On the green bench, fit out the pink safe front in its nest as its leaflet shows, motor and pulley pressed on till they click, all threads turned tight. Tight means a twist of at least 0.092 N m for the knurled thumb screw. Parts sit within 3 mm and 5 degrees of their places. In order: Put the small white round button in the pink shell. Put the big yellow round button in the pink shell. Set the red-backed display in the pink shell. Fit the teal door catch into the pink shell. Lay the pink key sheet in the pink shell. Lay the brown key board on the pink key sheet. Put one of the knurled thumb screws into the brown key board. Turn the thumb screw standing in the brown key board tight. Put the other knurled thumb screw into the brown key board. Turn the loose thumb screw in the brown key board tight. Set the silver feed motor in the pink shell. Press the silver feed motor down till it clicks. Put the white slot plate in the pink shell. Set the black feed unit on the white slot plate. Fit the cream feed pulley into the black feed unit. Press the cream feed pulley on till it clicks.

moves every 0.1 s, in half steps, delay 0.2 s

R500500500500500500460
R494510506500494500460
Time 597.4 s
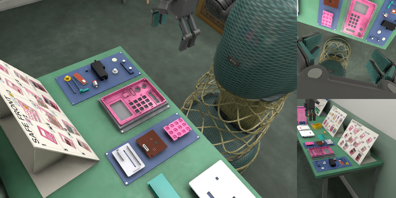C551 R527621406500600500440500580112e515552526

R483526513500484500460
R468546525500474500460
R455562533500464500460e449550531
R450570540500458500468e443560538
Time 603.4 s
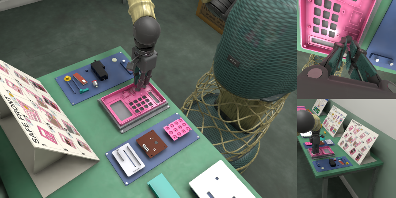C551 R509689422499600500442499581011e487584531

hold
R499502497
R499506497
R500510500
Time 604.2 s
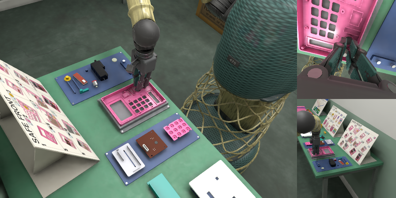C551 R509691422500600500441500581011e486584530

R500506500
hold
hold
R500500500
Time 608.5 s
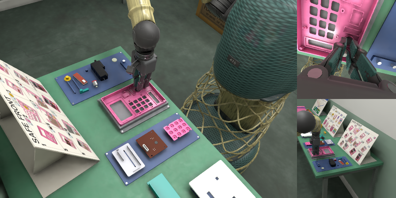C551 R509691422499600501441499581011e486584530

R500506500
R500506500
R500504500
R500504500
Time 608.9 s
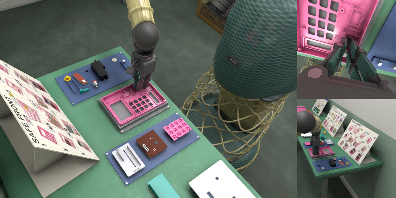C551 R509693422499600501441499581011e486584529

hold
hold
R500502500499500502504
hold
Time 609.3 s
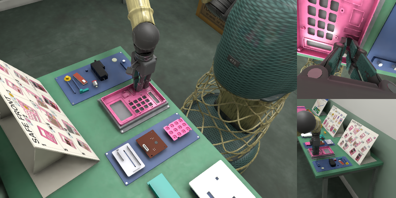C551 R509693422499600501441499581011e486584529

hold
hold
R500498500
R500486500
R498472499
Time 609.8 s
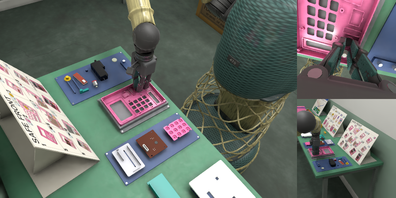C551 R509693422499600500441499581015e486584529

R487460502500504500500e508494520
R467458504500508500510e506500527
R434472507501512498500e500508530
R406486508500518500500e494516530
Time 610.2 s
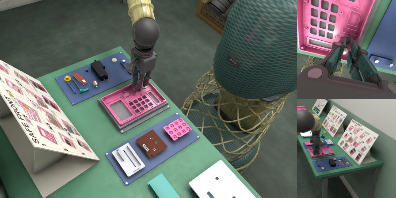C551 R507687422499600500443499582015e488583533

R395496511500522500500e491522527
R392498512500522500500e493520521
R392496512500522500500e493518515
R392496512499522502500e492516510
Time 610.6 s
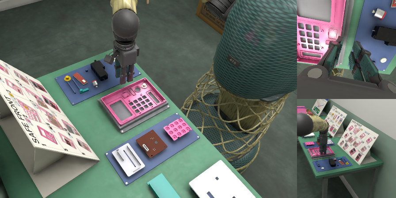C551 R486684424500600500455500589025e486587539

R391498510499520502500e492514504
R391498512499520502500e490518499
R391496512499522502500e489516494
R393496510499522502500e489516490
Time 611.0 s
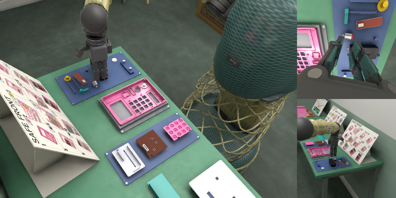C551 R463683426500600500469500595025e484591540

R397498510499520502500e489514484
R406500508501520503500e489514482
R434512507501514503500e491514484
R465524503499508502500
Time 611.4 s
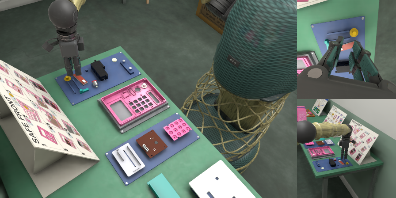C551 R437682429500600500487500599025e482595538

R487518500
hold
hold
hold
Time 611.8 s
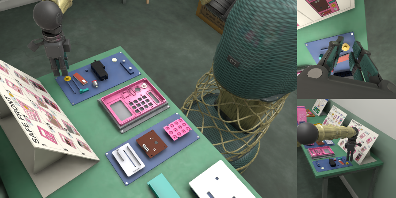C551 R432686429500600500490500600025e480596536

R500514500502500501497
R500526500
R501528498
R501524498
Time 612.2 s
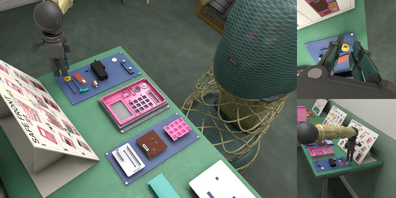C551 R433688430499600500490499600022e480597535

R500520500
R500516500
hold
hold
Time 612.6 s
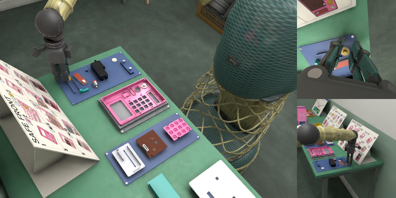C551 R432693429499600500490499600022e479598535

R503500499500500500493
hold
R500500500
hold
